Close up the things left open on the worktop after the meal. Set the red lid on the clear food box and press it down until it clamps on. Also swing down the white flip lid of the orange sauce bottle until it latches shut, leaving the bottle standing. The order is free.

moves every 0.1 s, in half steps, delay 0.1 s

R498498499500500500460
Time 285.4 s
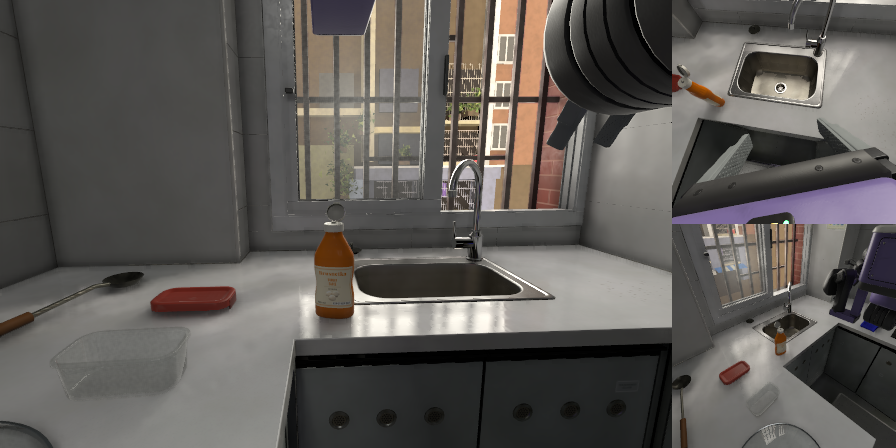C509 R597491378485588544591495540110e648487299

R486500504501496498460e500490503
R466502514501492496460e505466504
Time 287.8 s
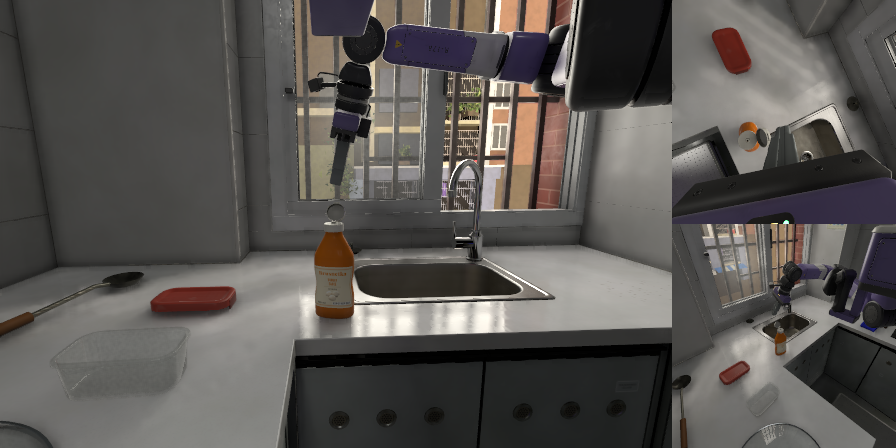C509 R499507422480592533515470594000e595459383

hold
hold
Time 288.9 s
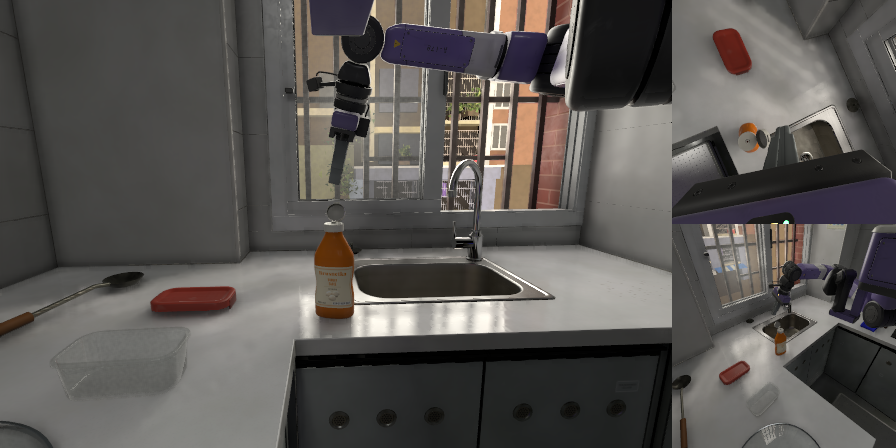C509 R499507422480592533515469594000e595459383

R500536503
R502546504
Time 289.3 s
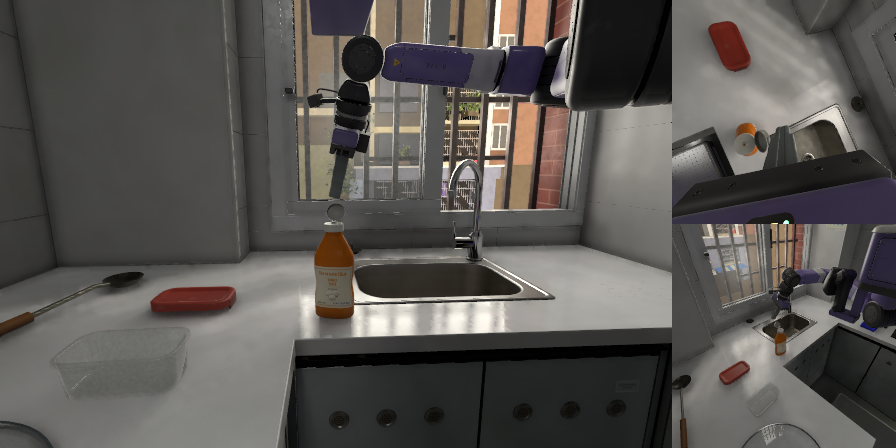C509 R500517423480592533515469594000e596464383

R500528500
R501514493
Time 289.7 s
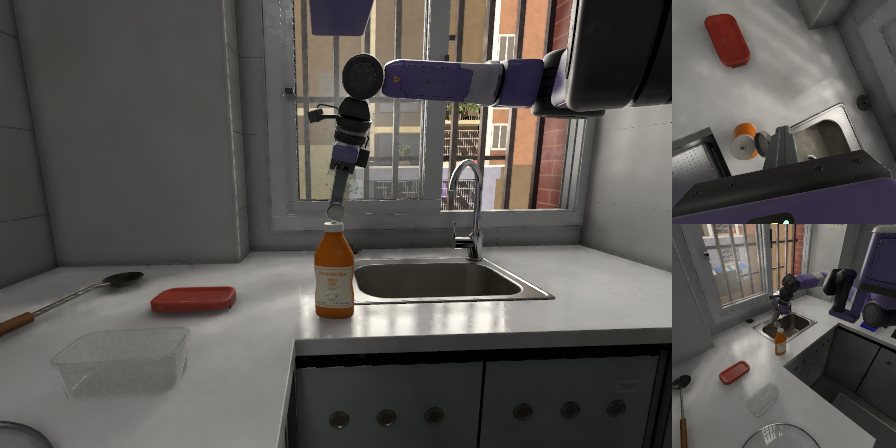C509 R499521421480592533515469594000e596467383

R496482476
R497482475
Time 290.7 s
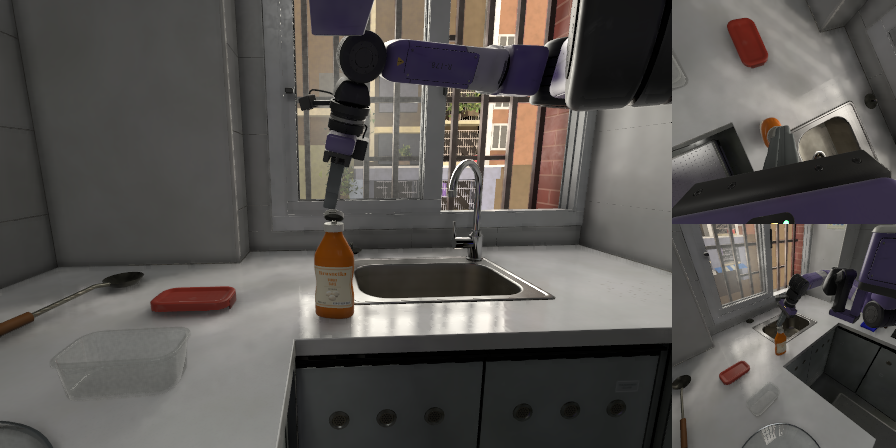C509 R497519406480592533515469594000e595463383

R497516488
R499518492
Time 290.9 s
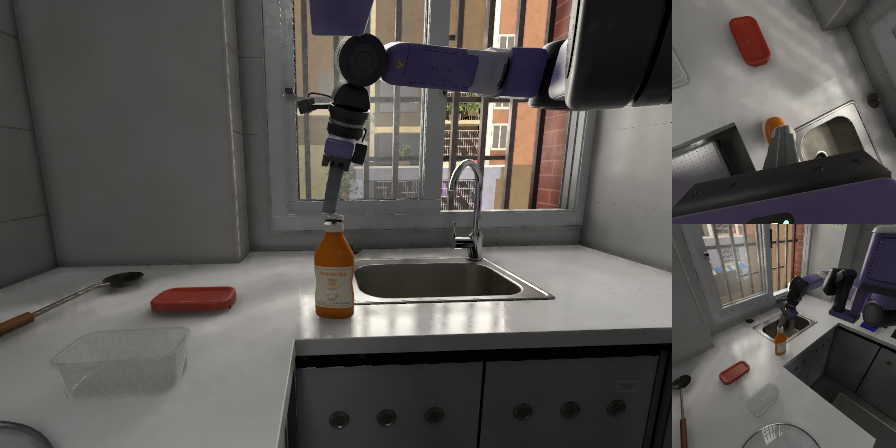C509 R496521404480592533515469594000e595464384

R500518497
R501518498
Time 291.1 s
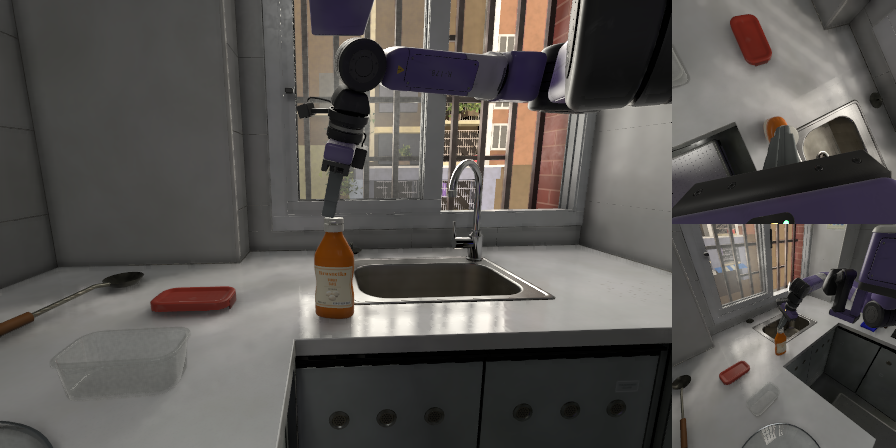C509 R496522404480592533515469594000e595465384

R502524501
R502530501
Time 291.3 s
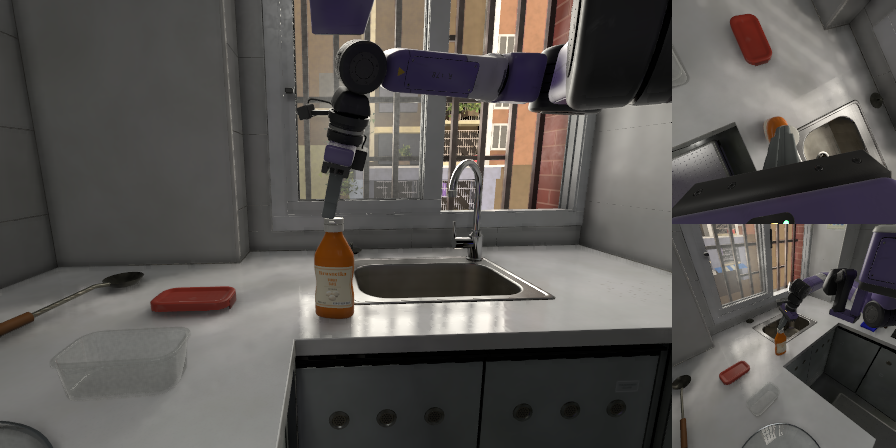C509 R496523404480592534515469594000e595465384

R502534501
R502536501
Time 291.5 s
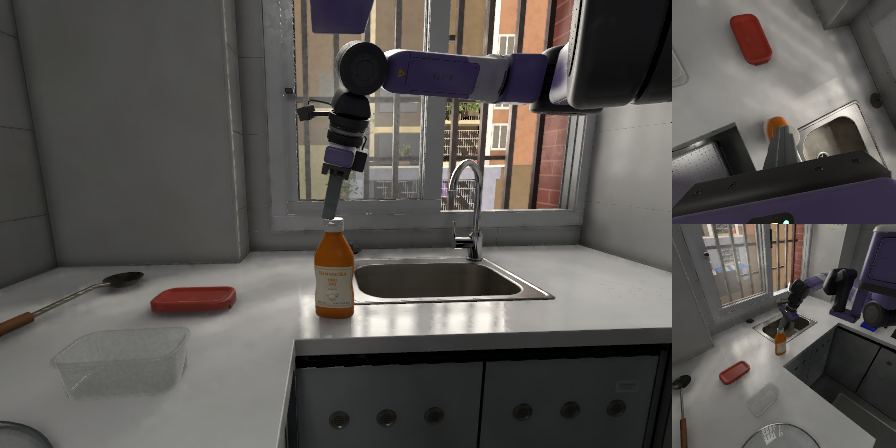C509 R496523404480592534515468594000e595466384

R502532501
R502518501
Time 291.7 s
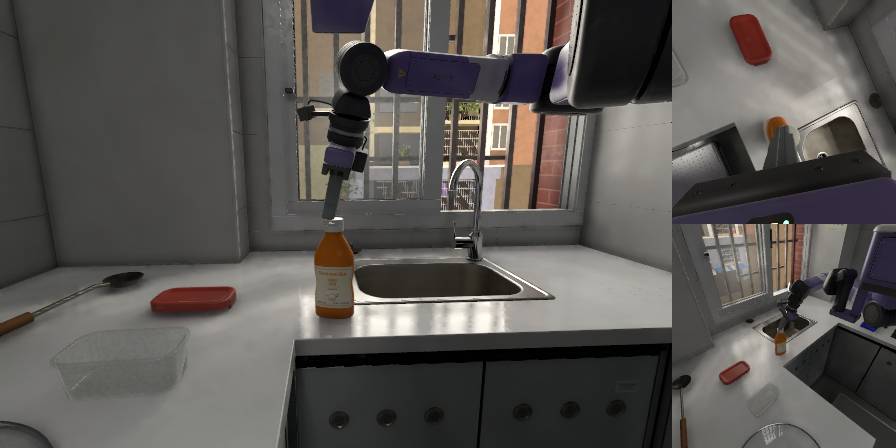C509 R496523404480592535515468594000e595465384

R502500501
R502478501
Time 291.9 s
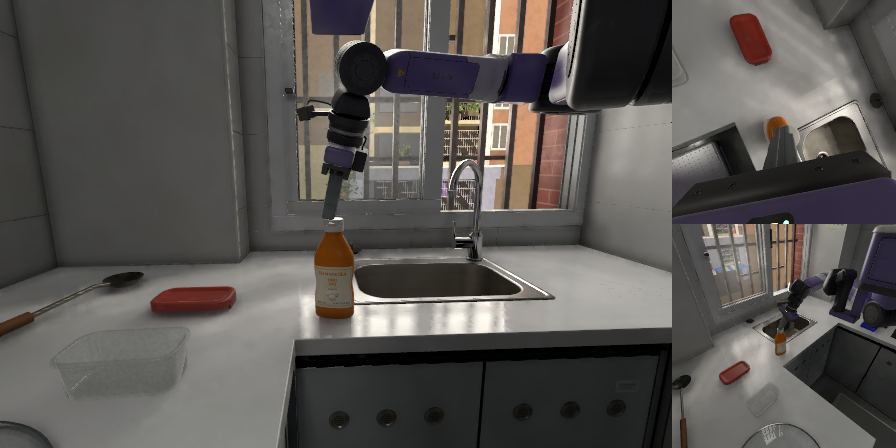C509 R496523404480592533515469594000e595465384

R502460501
R500458500
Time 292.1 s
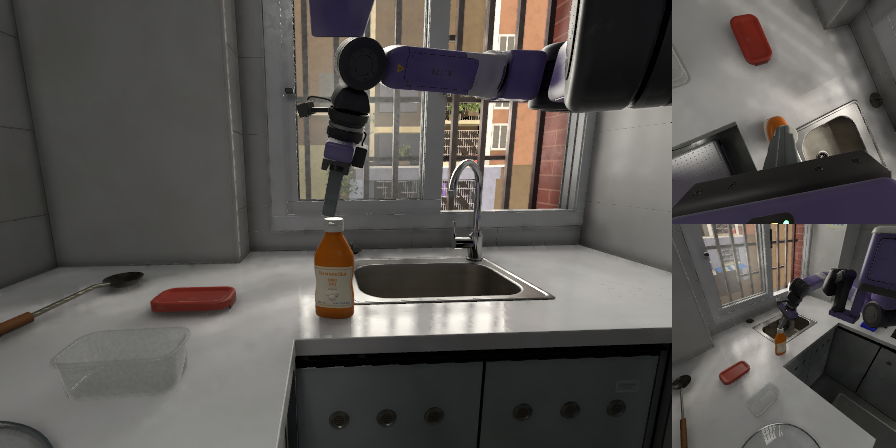C509 R497519404480592533515469594000e595463383

R500468500e497492500
R500482497e500496500
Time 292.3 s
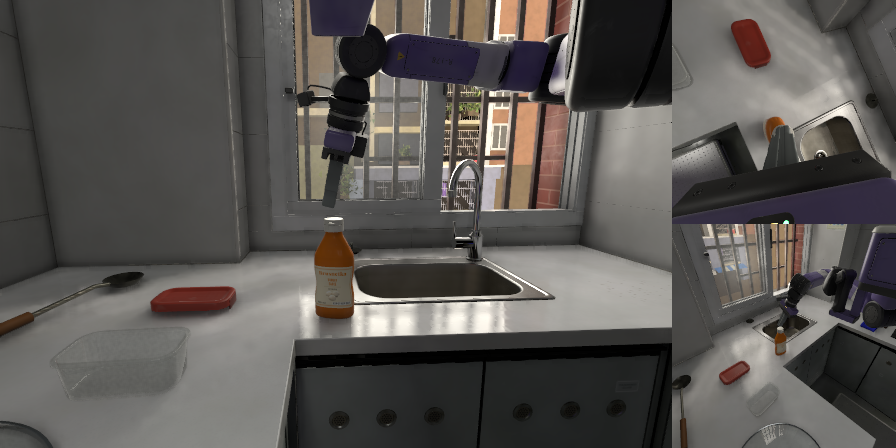C509 R497515404480592533515469594000e595461383

Re500498500
hold
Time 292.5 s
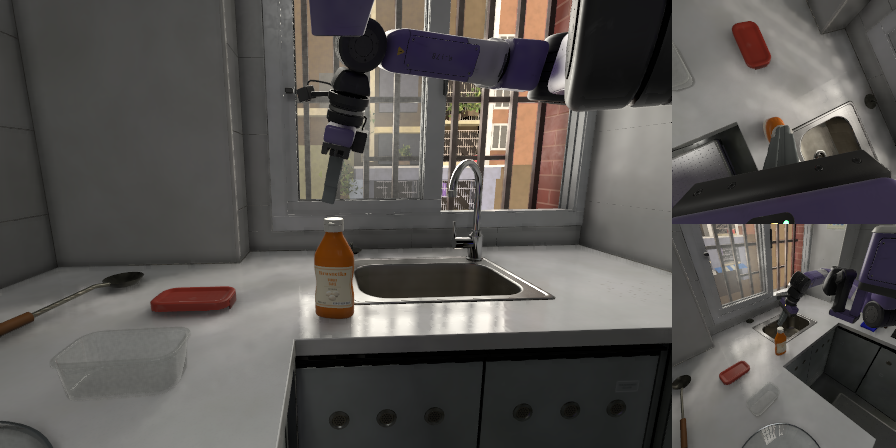C509 R496515404480592533515469594000e595461383

R500498500
R497498500500500500540
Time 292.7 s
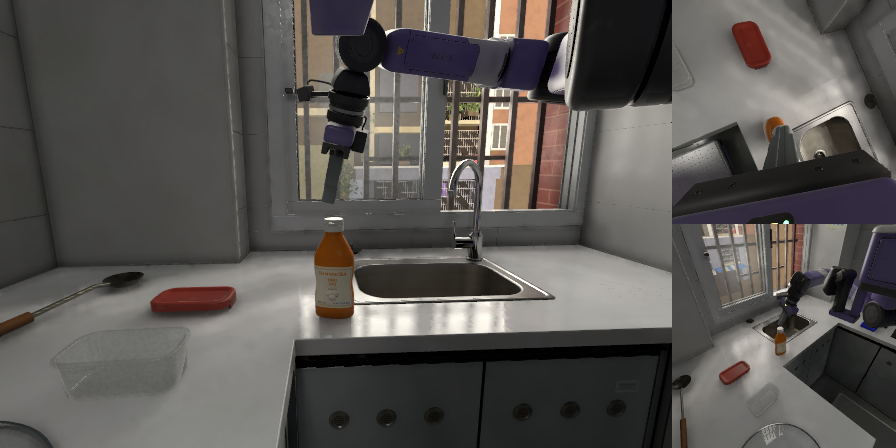C509 R496515404480592533515469594000e595461383

R480500502499498502540
R458504508495496503540
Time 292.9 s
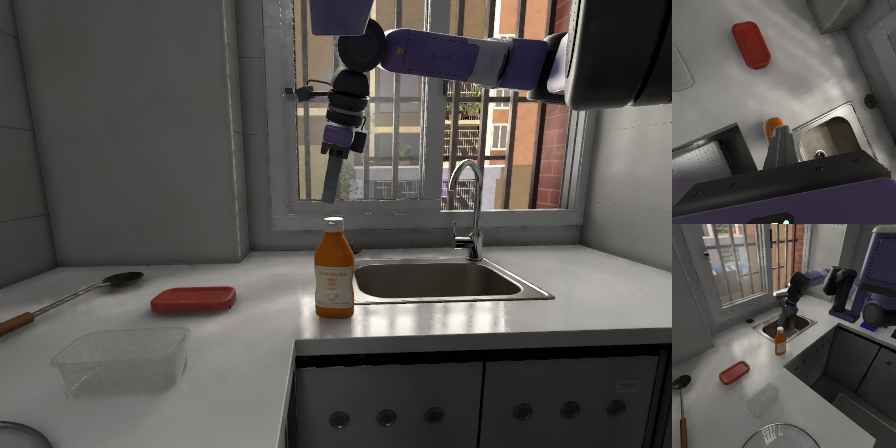C509 R495515404480592532514470594016e593461384

R435506515493496505540
R416508515492494507540
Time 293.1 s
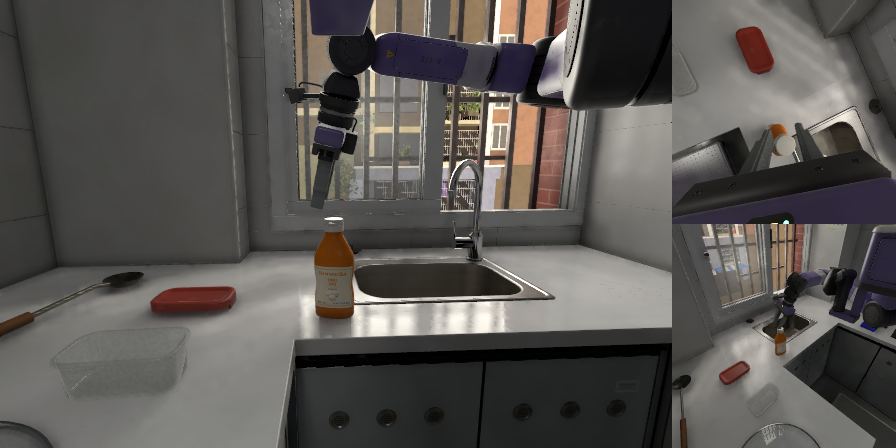C509 R488516406477593529513473595056e588463387

R407514518491492508540
R404518518491492508533
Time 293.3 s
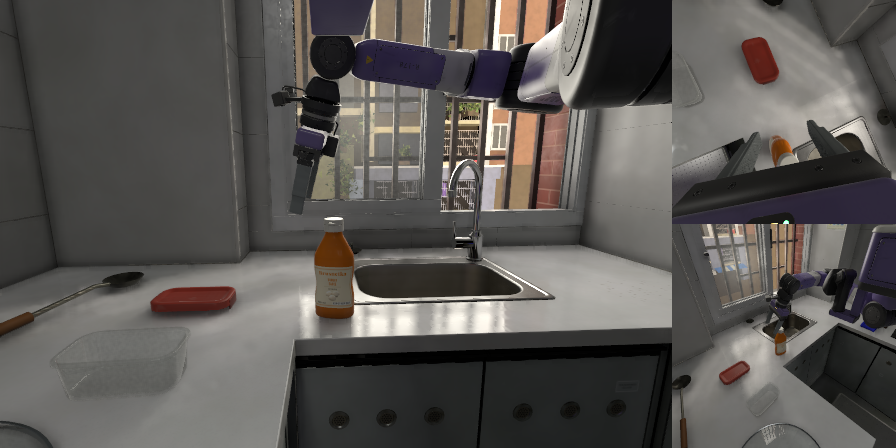C509 R477518408474593525511477597096e579465390

R405524517490492510500
R408530516490490510500
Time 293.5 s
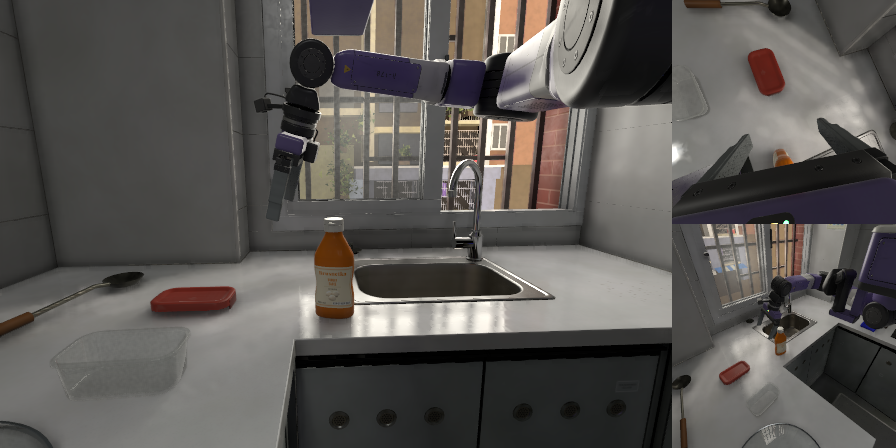C509 R467520410471593520509481598110e571468392

R412538517491490508500
R414544516491492508500
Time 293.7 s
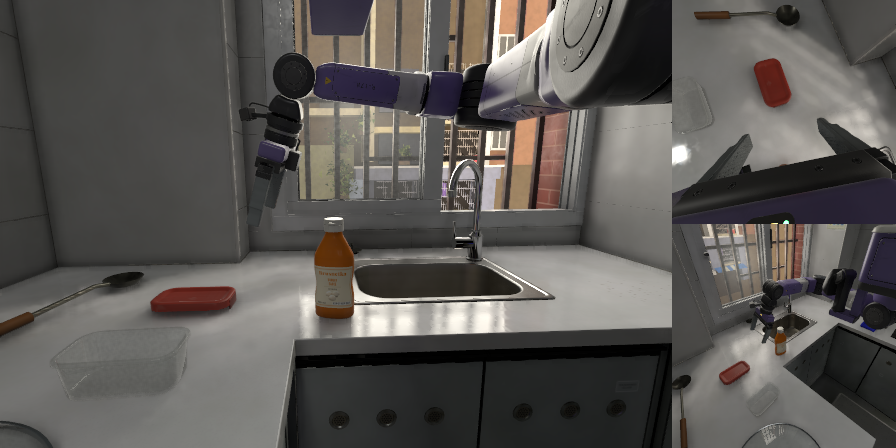C509 R457525412468593515505486599110e563472393

R418550514490492510500
R423556513490492510500
